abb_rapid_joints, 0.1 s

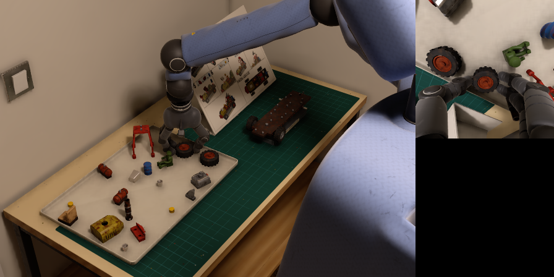R joints 92 26 -115 81 -69 -6 97, 909 -206 31, 15 -14 -98, 67 74 0, 51, tips 0 -37 177, 15 37 178, -15 37 178. Torso joints 790. Base. Camera -299 648 1151, 63 -50 -59, -62 -78 -1
MoveAbsJ [92.3,25.9,-114.7,80.5,-68.6,-6.2,97.5], vmax, fine, tool0;
g_MoveTo 51.4;
Set_thumb [0.0,-37.2,176.9];
Set_index [15.2,36.9,178.4];
Set_middle [-15.2,36.5,177.6];
Set_torso [790.0];
Set_base [0.0,0.0,0.0];

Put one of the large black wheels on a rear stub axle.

MoveAbsJ [93.0,26.7,-114.1,81.6,-69.2,-6.1,98.1], vmax, fine, tool0;
g_MoveTo 33.2;
Set_thumb [0.0,-12.2,168.9];
Set_index [15.2,16.9,173.4];
Set_middle [-15.2,17.5,173.6];
Set_base [0.1,0.0,0.0];
